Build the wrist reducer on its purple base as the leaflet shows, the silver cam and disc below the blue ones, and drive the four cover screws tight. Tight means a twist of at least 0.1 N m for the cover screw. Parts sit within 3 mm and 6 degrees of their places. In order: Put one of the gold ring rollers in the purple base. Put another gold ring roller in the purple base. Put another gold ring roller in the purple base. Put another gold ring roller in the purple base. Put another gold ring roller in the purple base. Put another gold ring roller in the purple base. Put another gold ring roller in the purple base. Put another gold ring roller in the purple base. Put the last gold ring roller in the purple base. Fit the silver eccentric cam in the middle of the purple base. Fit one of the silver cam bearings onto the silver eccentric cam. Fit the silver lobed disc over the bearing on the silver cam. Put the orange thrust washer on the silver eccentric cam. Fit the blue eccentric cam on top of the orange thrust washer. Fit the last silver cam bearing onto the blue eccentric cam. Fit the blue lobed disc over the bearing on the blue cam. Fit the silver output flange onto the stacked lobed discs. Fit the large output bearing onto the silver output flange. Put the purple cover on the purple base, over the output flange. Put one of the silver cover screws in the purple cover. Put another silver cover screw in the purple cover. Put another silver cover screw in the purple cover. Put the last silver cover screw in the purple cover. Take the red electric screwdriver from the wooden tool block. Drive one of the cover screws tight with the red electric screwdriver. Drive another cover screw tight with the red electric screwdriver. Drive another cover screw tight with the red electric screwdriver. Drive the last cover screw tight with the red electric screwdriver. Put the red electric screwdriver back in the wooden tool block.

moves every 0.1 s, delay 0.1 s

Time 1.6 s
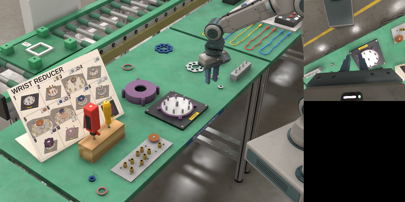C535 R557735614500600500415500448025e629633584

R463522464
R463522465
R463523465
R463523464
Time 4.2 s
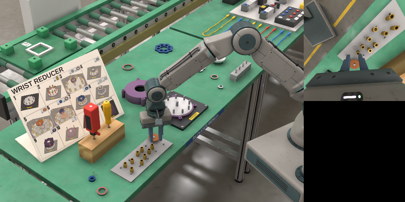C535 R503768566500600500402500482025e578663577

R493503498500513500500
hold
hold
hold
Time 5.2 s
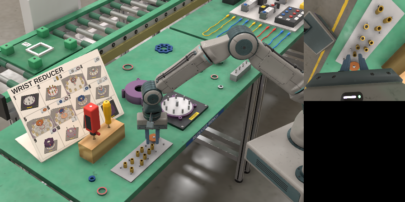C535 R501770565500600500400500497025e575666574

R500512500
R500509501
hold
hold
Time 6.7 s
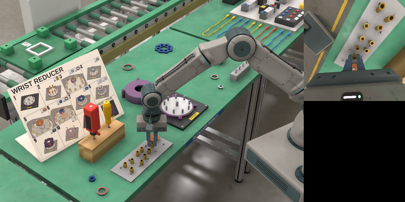C535 R500772565500600500400500498013e575667574

R520478543
R523483549
R525488551
R525489552
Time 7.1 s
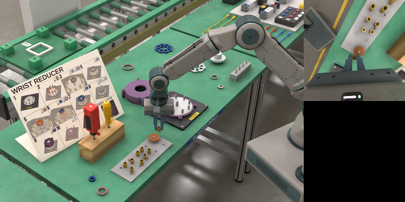C535 R508763581500600500400500498013e583659581

R525491552
R525493552
R525495552
R525496553e518495525
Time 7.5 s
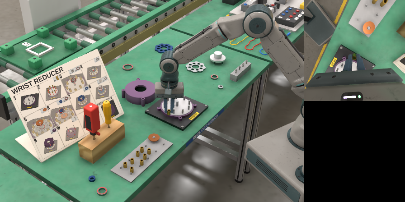C535 R518759602500600500400500498013e591654590

R525497553
R525499553
R524502550
R522506546
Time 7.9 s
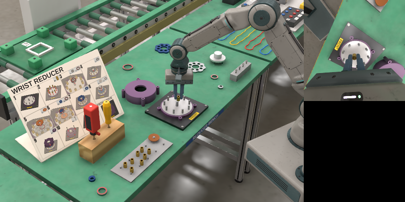C535 R528758625500600500400500498013e598652600

R516510533
R509511519
R503507507
hold
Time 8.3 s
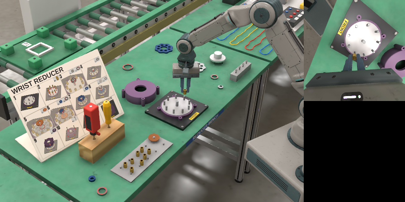C535 R535762639500600500400500498013e600654607

hold
hold
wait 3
R500502500
R499504500
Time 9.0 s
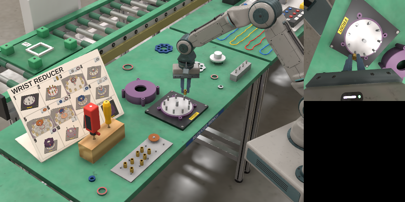C535 R535762639500600500400500498013e600655607

R498507500
R498508501
R499508501
R500506500
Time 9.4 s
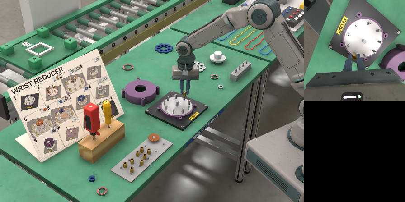C535 R535765639501600500400501498013e599656608

hold
hold
hold
R500502500
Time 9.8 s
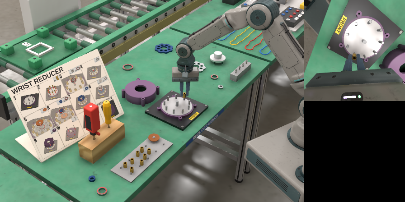C535 R534766639500600500400500498013e598657608

R500504500
R501507500
R501508501
R500507501
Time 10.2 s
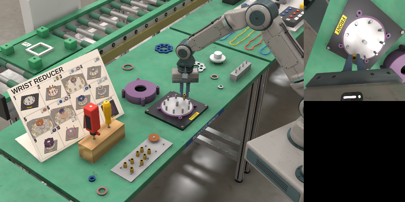C535 R535768639500600500400500498013e598657609

R500505501
R501503501
R501501500500500500510
R501500500500500500508
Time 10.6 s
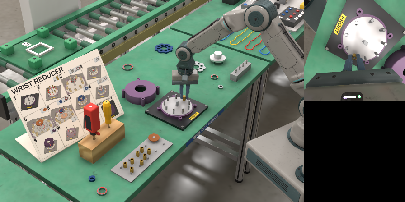C535 R534770640500600500400500498013e597658609

hold
R500500500
R500499500
R500492500
R498485497500499500503
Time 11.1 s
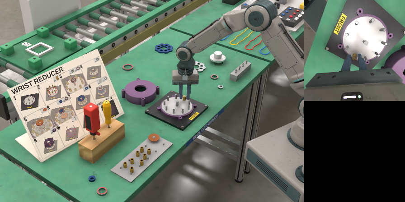C535 R535770640500600500400500498021e597658609

R492482483500498501500
R484483466500496500500
R479488454500495500500
R476492450500495500500
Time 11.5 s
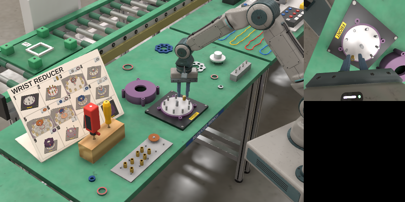C535 R532764633500600500400500495024e598655605

R477495449500495500500
R477496449500495500500
R477498448500495500500
R476499448500494500500
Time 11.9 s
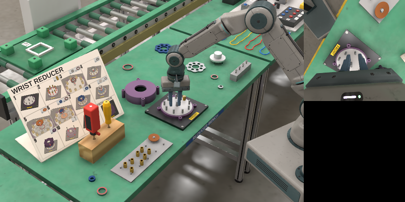C535 R522761612500600500401500488024e593654595

R476500448500494500500
R476501449500495500500e484509483
R477502449500495500500
R477503450499495500500
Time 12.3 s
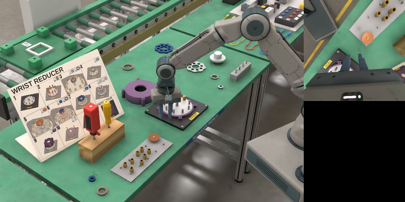C535 R512761590500600500402500480024e587657587

R476503448499494500500
R477504449500494500500
R476505449500495501500
R477506449500495501500
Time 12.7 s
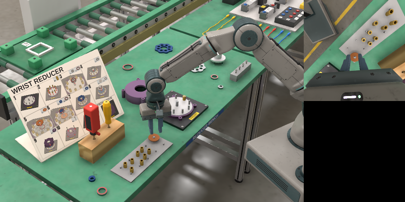C535 R503762569501600500404501472024e579662578

R478509451500495500500
R480510456500495500500
R485511468
R491510480500498501500
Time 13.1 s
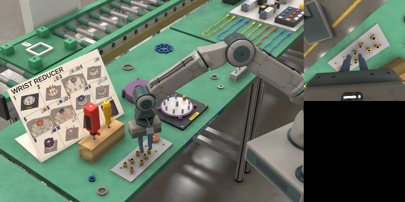C535 R494766548501600500406501465024e571671568

R497507492
R499502497
hold
hold
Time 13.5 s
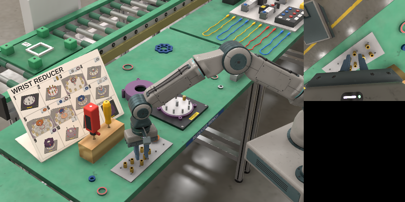C535 R491769543500600500407500464024e569675564

hold
R500503501
R500507501
R500511500
R500513500
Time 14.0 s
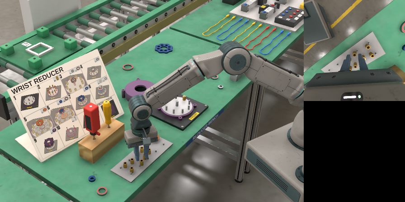C535 R491771543500600500407500464024e569676565

R501512500
R501509500
R500504500
hold
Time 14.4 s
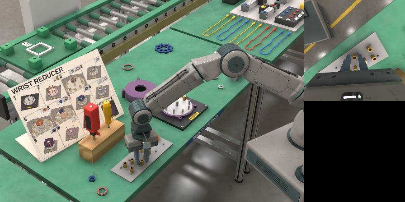C535 R491775543500600500407500464024e567678564

hold
R500500500500500500476
hold
hold
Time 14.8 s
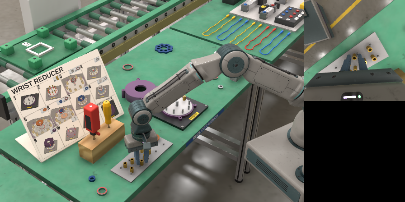C535 R491775543500600500407500464013e567678564

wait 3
R500492500
R501484502
R504473511
R508467522
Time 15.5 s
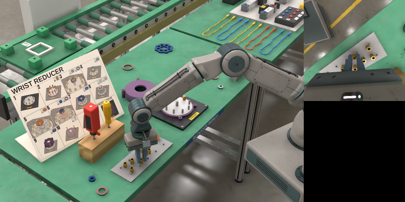C535 R491772543500600500407500464013e568676564

R512468534
R515475542
R517481547
R518484549e519482529
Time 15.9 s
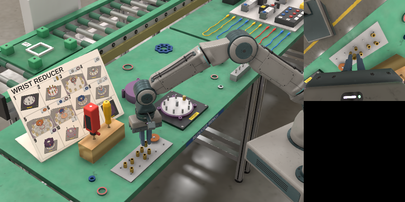C535 R495760556500600500407500464013e575667571

R519487550e519484528
R518489551
R518491551
R519493551
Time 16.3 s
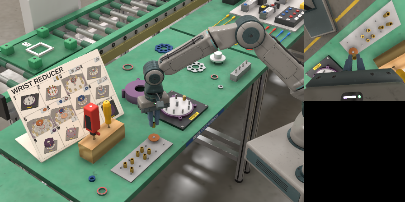C535 R503754577500600500407500464013e583659582

R519494552
R518495552
R518498552
R518500552
